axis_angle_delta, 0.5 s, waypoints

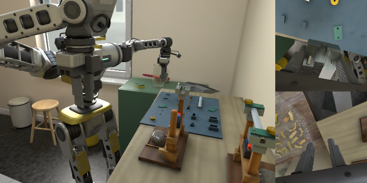R 403 -330 341, 0 0 -100, -20 98 0, 29. L 182 461 200, -1 1 -100, 36 -93 -1, 58. Base. Camera 790 -615 532, -57 75 -34, 79 61 2

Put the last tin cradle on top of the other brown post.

right position: 0.0 0.0 0.0
left position: 7.1 -17.8 3.8; rotation: -0.02 0.01 -1.00 29.9; gripper: 4.8
